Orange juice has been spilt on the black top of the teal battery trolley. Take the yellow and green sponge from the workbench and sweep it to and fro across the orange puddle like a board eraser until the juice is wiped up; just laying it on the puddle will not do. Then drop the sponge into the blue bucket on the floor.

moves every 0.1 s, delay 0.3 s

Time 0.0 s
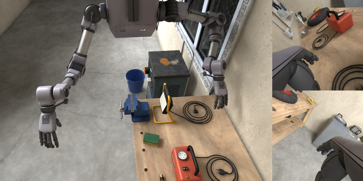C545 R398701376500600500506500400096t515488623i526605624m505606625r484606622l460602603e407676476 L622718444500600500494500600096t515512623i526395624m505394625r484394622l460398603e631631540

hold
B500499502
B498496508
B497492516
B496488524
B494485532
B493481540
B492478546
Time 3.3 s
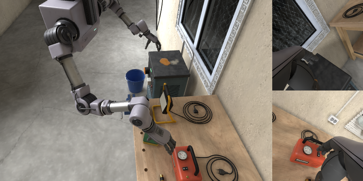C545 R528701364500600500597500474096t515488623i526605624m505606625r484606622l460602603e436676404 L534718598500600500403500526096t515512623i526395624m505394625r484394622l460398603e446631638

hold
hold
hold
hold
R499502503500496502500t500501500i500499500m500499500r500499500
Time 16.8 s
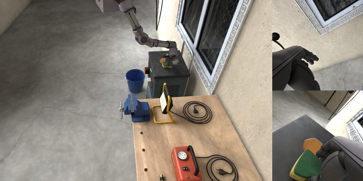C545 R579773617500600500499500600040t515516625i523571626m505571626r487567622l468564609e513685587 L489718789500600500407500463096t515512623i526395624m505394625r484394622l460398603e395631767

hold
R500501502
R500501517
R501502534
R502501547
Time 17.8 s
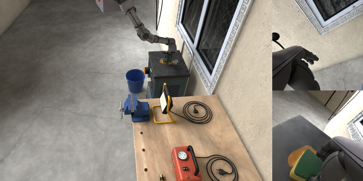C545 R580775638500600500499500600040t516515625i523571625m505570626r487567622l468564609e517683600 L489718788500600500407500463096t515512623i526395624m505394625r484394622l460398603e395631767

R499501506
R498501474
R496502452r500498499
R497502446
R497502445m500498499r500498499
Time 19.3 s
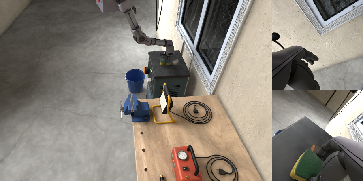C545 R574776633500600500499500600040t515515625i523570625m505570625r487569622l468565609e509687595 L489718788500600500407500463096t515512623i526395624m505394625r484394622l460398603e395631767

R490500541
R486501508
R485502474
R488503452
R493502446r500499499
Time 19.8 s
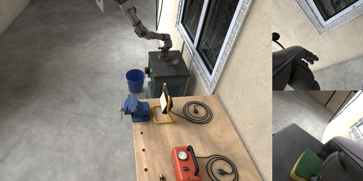C545 R572775656500600500499500600040t515515625i523571625m505571625r487570622l468565609e510684612 L489717789500600500407500463096t515512623i526395624m505394625r484394622l460398603e395631767

R496502445
R497502446
R497502448r500499500
R497502458r500500501l500499500
R498502489r500499500
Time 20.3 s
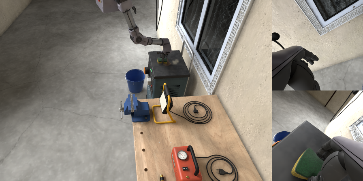C545 R568776630501600500499500600039t515517625i523572625m505571625r487571622l468565609e501690593 L489718789500600500407500463096t515512623i526395624m505394625r484394622l460398603e395631767

R500502523r500499500
R501501545r500498499
R501500552
R501501551
R501501551
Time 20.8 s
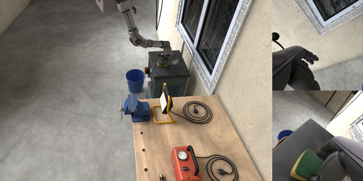C545 R568776631500600500499500600040t515515625i523571625m505570625r487571622l468564609e502689594 L489718788500600500407500463096t515512623i526395624m505394625r484394622l460398603e395631767

R501501549r500500501
R501501543r500500501
R501500525r500499500
R500500509r500498499
hold
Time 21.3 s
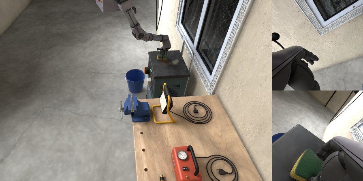C545 R570776654500600500499500600040t515515625i523571625m505570625r487572622l468564609e507686610 L489718789500600500407500463096t515512623i526395624m505394625r484394622l460398603e395632767

hold
R500494500r500499500
R499488499501500501500
R499480494502500502500
R499476488503500503500
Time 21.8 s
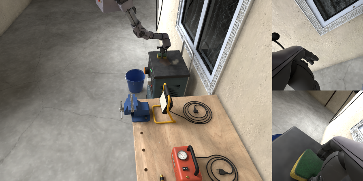C545 R570774659500600500499500600040t515515625i523571625m505571625r487571622l468564609e508684614 L489718789500600500407500463096t515512623i526395624m505394625r484394622l460398603e395631767

R499482484504501504500
R498491483504501505500
R499497488
R500499496501500501500
hold
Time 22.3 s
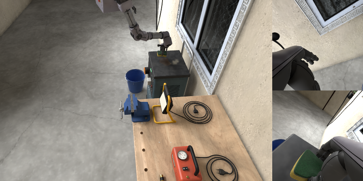C545 R569765653494600506500494600040t515515625i523571625m505571626r487572622l468564609e503688607 L489718789500600500407500463096t515512623i526395624m505394625r484394622l460398603e395631767

R500500500
hold
hold
hold
B500502503
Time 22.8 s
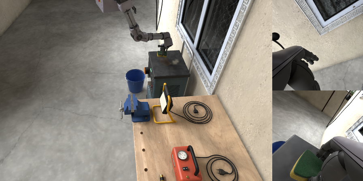C545 R569765652494600507500493600040t515515625i523571625m505571626r487572622l468564609e503688605 L489718789500600500407500463096t515512623i526395624m505394625r484394622l460398603e395631767

B500511512
B501524527
B501537541
B501547553
B500554562
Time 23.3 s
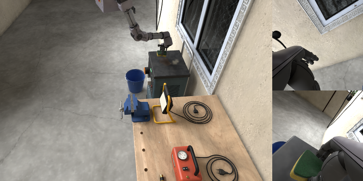C545 R568765657494600506498494600040t515515625i523571625m505571626r487572622l468564609e503688608 L484718792500600500408500461096t515512623i526395624m505394625r484394622l460398603e392631768

B499559568
B499563571
B500561569
B500558566
B500550557
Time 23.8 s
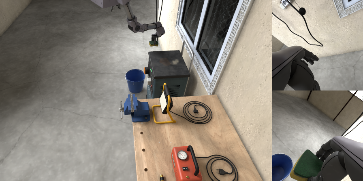C545 R548765710492600505475493597040t515515625i523571625m505571626r487572622l468564609e498688644 L437718823500600500419500441096t515512623i526395624m505394625r484394622l460398603e356631777

B500542549
B500531536
B500519522
R502500498
hold
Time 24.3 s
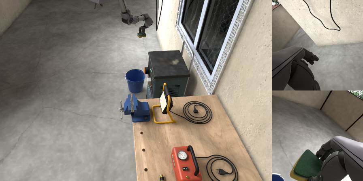C545 R516765758491600503454493588040t515516625i523571625m505571626r487572622l468564609e481688686 L382717842500600500435500424096t515512623i526395624m505394625r484394622l460398603e309631779

hold
hold
hold
hold
hold
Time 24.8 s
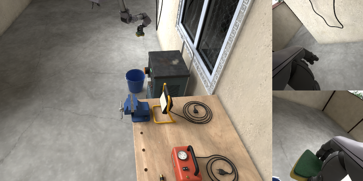C545 R515765760491600503453493588040t515516625i523571625m505571626r487572622l468564609e480688688 L379718842500600500436500423096t515512623i526395624m505394625r484394622l460398603e307631778

R500501500 L500501500e500501500
R500504500 L500504500e500504500
R500507500e500507500 L500507500e500507500
R500510500e500510500 L500510500e500510500
R500513500e500514500 L500513500e500513500
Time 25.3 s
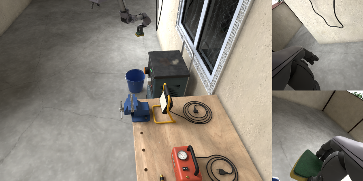C545 R515766760491600503453493588040t515516625i523571625m505571626r487572622l468564609e480688688 L379718842500600500436500423096t515512623i526395624m505394625r484394622l460398603e307632778

R500516500e500518500 L500517500e500517501
R500519500e500520500 L500520500e500522499
R500522500e501520501 L501522500e500529495
R500525500e502520502 L501525500e501537490
R501524500e501519501 L500525500e501535491
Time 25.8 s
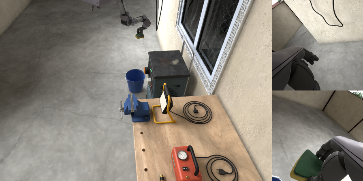C545 R515774760491600503453493588040t515516625i523571625m505571626r487572622l468564609e480697688 L379727842500600500436500423096t515512623i526395624m505394625r484394622l460398603e307641778

R500521500e500520500 L500522500e500525498
R500520500e500521500 L500520500e500521500
R499520500e500521500 L500520501e500521500
R500520500e500520500 L500520500e500521500
R500519500e500520500 L500519500e500518501
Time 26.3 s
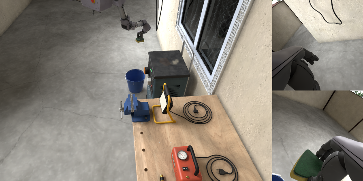C545 R515787760491600503453493588040t515516625i523571625m505571626r487572622l468564609e480708689 L379739842500600500436500423096t515512623i526395624m505394625r484394622l460398603e307657775

R500520500e500520500 L500520500e500520500
R500519500e500520500 L500519500e500519501
R500520500e500520500 L500521500e500522499
R500519500e500520500 L500520500e500520500
R500519500e500520500 L500519500e500518501
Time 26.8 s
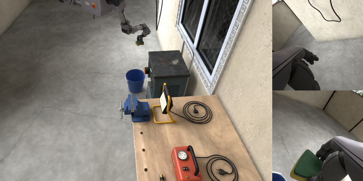C545 R515798760491600503453493588040t515516625i523571625m505571626r487572622l468564609e480719689 L379751842500600500436500423096t515512623i526395624m505394625r484394622l460398603e307668775

R500519500e500520500 L500519500e500518501
R500519500e500520500 L500519500e500519501
R500519500e500520500 L501519500e500519501
R500521500e500520500 L500521500e501523498
R500522500e500521500 L500522500e500523499
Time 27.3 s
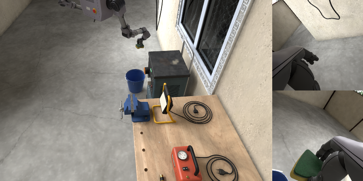C545 R515809760491600503453493588040t515516625i523571625m505571626r487572622l468564609e480730689 L379761842500600500436500423096t515512623i526395624m505394625r484394622l460398603e307679775

R500519500e500521500 L500520500e500518502
R500520500e500520500 L500520500e500521500
R500521500e500520500 L500521500e500522499
R500519500e500520500 L501519500e500518501
R500520500e500520500 L500520500e500521500
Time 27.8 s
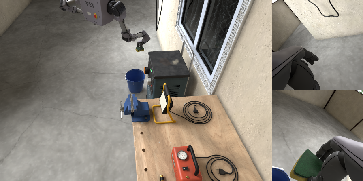C545 R514820760491600503453493588040t515516625i523571625m505571626r487572622l468564609e480741689 L379773842500600500436500423096t515512623i526395624m505394625r484394622l460398603e307691775

R500520500e500520500 L500520501e500521499
R500519500e500521500 L500519500e500518502
R500519500e500520500 L500519500e500518501
R500520501e500520500 L500520500e500519501
R500521500e500520500 L500521500e500522499
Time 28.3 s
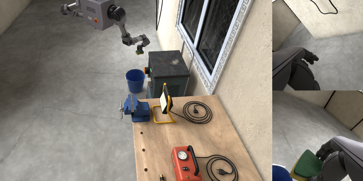C545 R515830760491600503453493588040t515516625i523571625m505571626r487572622l468564609e480750689 L379783842500600500436500423096t515512623i526395624m505394625r484394622l460398603e307700774

R500521500e500520500 L500521500e500522499
R500519500e500520500 L500520500e500519500
R500518500e500520499 L500519500e500517502
R500520500e500521499 L500519500e500518501
R500521500e500520500 L500520500e500522499
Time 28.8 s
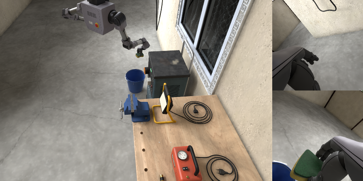C545 R515842760491600503453493588040t515516625i523571625m505571626r487572622l468564609e480763689 L379795842500600500436500423096t515512623i526395624m505394625r484394622l460398603e307713775

R500520500e500520500 L500520500e500520500
R500519500e500520500 L500520500e500520500
R500519500e500520500 L500519500e500520500
R500519500e500520500 L500519500e500518501
R500516500e499521499 L500517500e499510506
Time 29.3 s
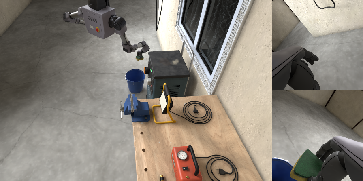C545 R515854760491600503453493588040t515516625i523571625m505571626r487572622l468564609e480774689 L379806842500600500436500423096t515512623i526395624m505394625r484394622l460398603e307724775

R500514500e498522498 L500514500e499499513
R500511500e498516498 L500510500e500499509
R500507501e500508500 L500507500e500505502
R501504500e500503501 L500504500e500505499
Le500502499
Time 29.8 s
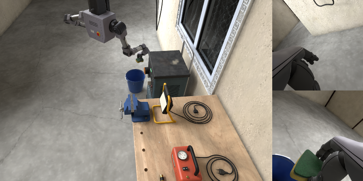C545 R514862760491600503453493588040t515516625i523571625m505571626r487572622l468564609e480785688 L379814842500600500436500423096t515512623i526395624m505394625r484394622l460398603e307728778

hold
hold
hold
hold
R494509496501503498500
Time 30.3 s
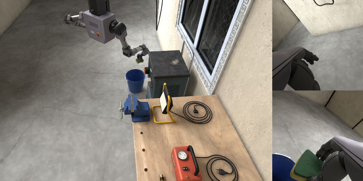C545 R515863760491600503453493588040t515516625i523571625m505571626r487572622l468564609e480786688 L379815842500600500436500423096t515512623i526395624m505394625r484394622l460398603e307729778

R488518491501505496500
R478521481501506495500
R473520475502506495500
R474525478502504496500
R478532485503502498500
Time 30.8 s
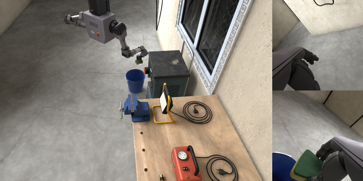C545 R510869756496600504458495591040t515516625i523571625m505571626r487572622l468564609e472788683 L379815842500600500436500423096t515512623i526395624m505394625r484394622l460398603e307729778

R486537493
R493539496501500499500
R497538495 L501500500
R498535493500501499500
R500526492499502499500
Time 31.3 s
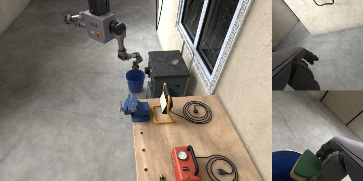C545 R500884749500600508461493592040t515516625i523571625m505571626r487572622l468564609e466789678 L379815842500600500436500423096t515512623i526395624m505394625r484394622l460398603e307729778

R500517492498502499500
R500509495
hold
hold
hold
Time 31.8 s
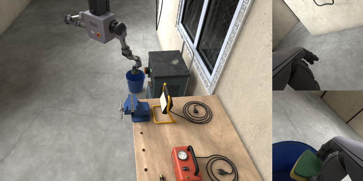C545 R499899746502600506464495593040t515516625i523571625m505571626r487572622l468564609e477786688 L379815842500600500436500423096t515512623i526395624m505394625r484394622l460398603e307729778

Rt500506500i500500501m500501501r500502500l499503501
R500499501t499492501i501513502m500515502r499515502l497514501
Rt500478499i503528500m500523502r498527501l494528498
R500499500t500475497i503530497m500527499r497528499l494529495
R500498499t501479496i502522496m500523497r498521498l496519495
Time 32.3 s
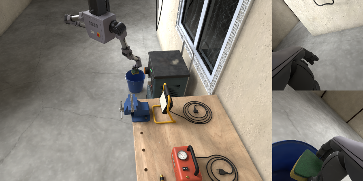C545 R499899746502600506463495593047t515513626i523576627m505576627r487577623l467568610e478786688 L379815842500600500436500423096t515512623i526395624m505394625r484394622l460398603e307729778

R500498499t500490498i501509498r499510498l498511495
R500497500m500506499l499507497
R500495501l499504498
R500492501l499503499
R499487500
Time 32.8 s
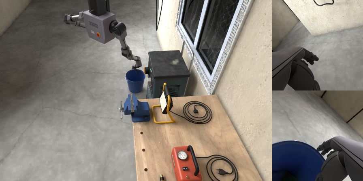C545 R499898745502600506463495593096t515487623i526606624m505606625r484606622l461600604e476787686 L379815842500600500436500423096t515512623i526395624m505394625r484394622l460398603e307729778

R499478500
R499470499
R500464499
R501460500
R501465500
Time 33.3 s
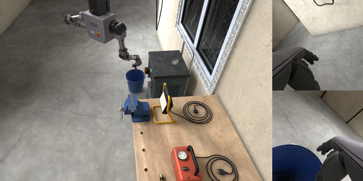C545 R499890746502600506463495593096t515487623i526606624m505606625r484606622l460601604e469789680 L379815842500600500436500423096t515512623i526395624m505394625r484394622l460398603e307729778

R500473501
R500485501
hold
hold
hold
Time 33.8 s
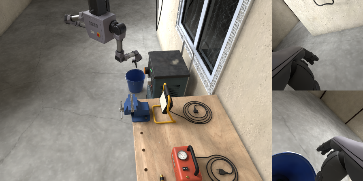C545 R499872745502600506463495593096t515487623i526606624m505606625r484606622l460601604e458790671 L379815842500600500436500423096t515512623i526395624m505394625r484394622l460398603e307729778

hold
hold
hold
hold
hold
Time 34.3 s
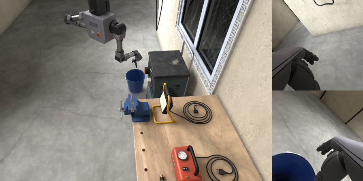C545 R499872745502600506463495593096t515487623i526606624m505606625r484606622l460601604e458790671 L379815842500600500436500423096t515512623i526395624m505394625r484394622l460398603e307729778

hold
hold
hold
hold
hold
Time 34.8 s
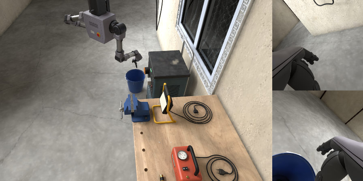C545 R499872745502600506463495593096t515487623i526606624m505606625r484606622l460601604e458790671 L379815842500600500436500423096t515512623i526395624m505394625r484394622l460398603e307729778

hold
hold
hold
hold
hold
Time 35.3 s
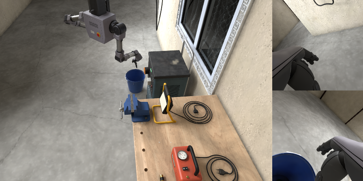C545 R499872745502600506463495593096t515487623i526606624m505606625r484606622l460601604e458790671 L379815842500600500436500423096t515512623i526395624m505394625r484394622l460398603e307729778

hold
hold
hold
hold
hold
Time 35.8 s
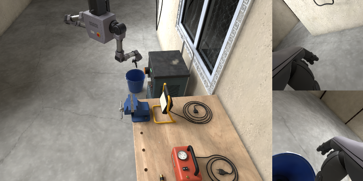C545 R499872745502600506463495593096t515487623i526606624m505606625r484606622l460601604e458790671 L379815842500600500436500423096t515512623i526395624m505394625r484394622l460398603e307729778

done
